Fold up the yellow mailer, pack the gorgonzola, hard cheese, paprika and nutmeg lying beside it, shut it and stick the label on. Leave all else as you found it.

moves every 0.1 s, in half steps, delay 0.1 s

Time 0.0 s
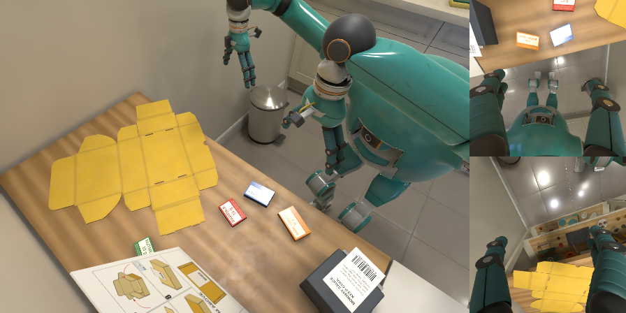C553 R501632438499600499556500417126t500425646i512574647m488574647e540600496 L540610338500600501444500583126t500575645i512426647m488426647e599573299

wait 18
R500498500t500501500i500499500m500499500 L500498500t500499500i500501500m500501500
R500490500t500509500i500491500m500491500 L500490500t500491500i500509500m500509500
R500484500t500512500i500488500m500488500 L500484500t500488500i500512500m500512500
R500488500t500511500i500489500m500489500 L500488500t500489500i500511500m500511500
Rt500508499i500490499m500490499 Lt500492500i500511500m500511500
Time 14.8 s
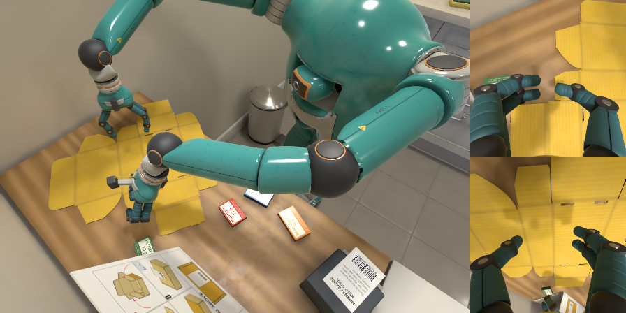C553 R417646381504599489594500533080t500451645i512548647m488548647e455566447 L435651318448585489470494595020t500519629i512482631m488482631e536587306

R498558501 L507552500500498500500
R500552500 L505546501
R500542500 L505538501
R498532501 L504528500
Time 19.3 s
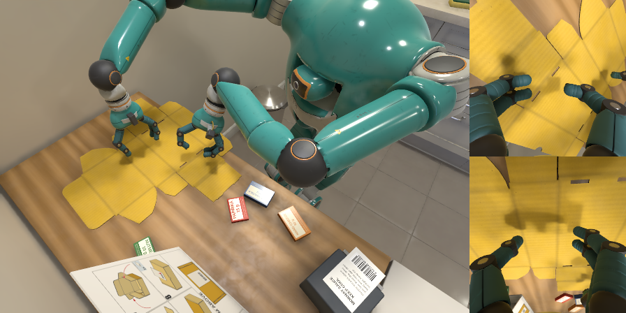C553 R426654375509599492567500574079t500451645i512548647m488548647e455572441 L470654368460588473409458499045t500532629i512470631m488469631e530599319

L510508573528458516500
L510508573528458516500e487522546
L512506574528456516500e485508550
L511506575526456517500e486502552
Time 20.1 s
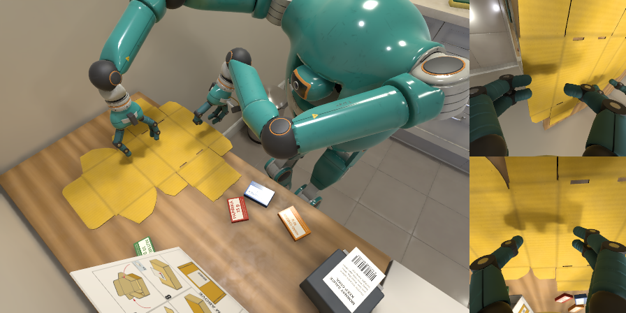C553 R426654375509599492567500574079t500451645i512548647m488548647e455572442 L474657400454587481445455430045t500532629i512470631m488469631e524607341

hold
L499500498500500500500
R500504500 L499502498
R498524501 L498516501
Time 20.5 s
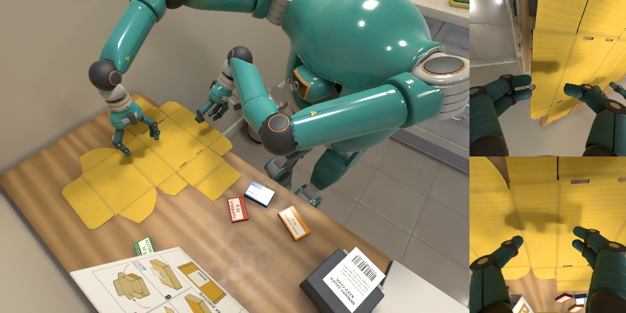C553 R426654375509599492567500574079t500451645i512548647m488548647e455572441 L475657402453586481448456427045t500532629i512470631m488469631e524607343

R499546503 L498530501
R499548503 L498536501
R498536501 L500532500
R500522500 L500520500
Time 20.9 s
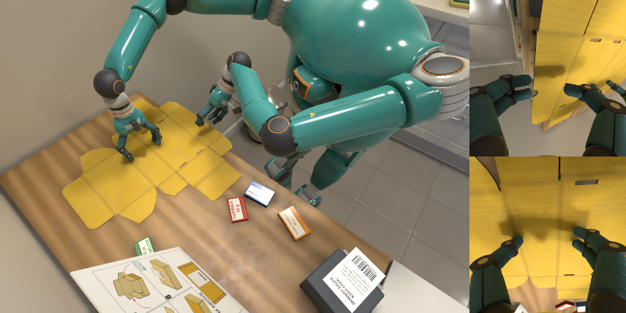C553 R425661375509599492567500574080t500451645i512548646m488548647e454576440 L474663402453586481448456427045t500532629i512470631m488469631e525609343

hold
Ri500498502
Rt500499500
L496502498
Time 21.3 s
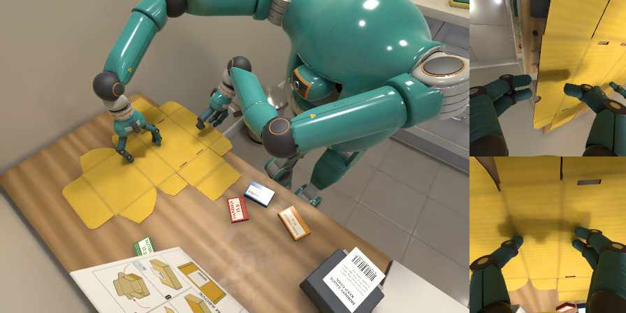C553 R425662375510599493567499574080t500452645i512549645m488548647e455577439 L475665402453586481448456427045t500532629i512470631m488469631e526611343

L485512486
Ri500497503 L475522473
L478508478
Rt500499501 L485486486
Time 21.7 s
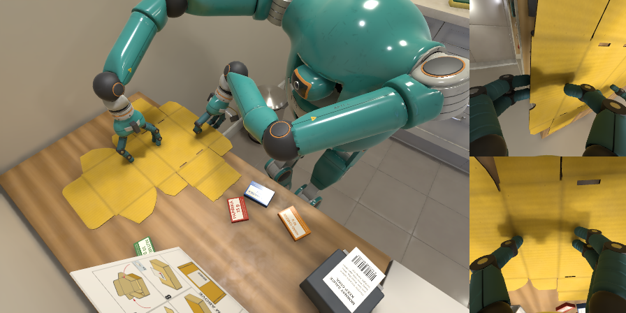C553 R425662375510599493567498574080t500451645i512549646m488548647e454577439 L472668399453586481448456427046t500532629i512470631m488468631e526611342

L488464491
L486450487m500502499
Ri500497502 L481448479504502495500
L471450470509502492500m500506498
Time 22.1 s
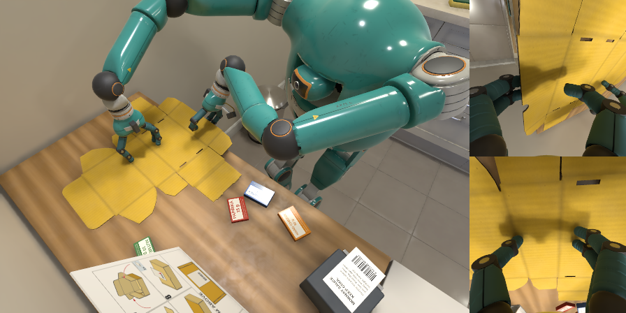C553 R425661375510599493567498574081t500451646i512549646m488548647e455576439 L469660397454587482447456427047t500532629i512469631m488465632e525608340

Rt500500499 L462458462513502490500m500507498
Ri500497502 L454466452512502489500m500508498
L451480450512504489500m500509498
R500524504 L451494450514504488500i500502499
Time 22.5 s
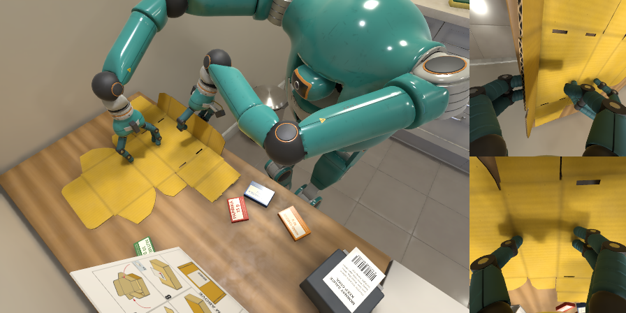C553 R425661375510599494567498574080t500451645i512548646m488548647e455577438 L462652389460591490442467425047t500532629i512468631m488466631e525603333

L454506452514504488500i500503499m500508497
L460516458513504490500
R500520504497498502500 L468520468511502491500m500507498
Ri500500502 L476520474508502493500i500503499
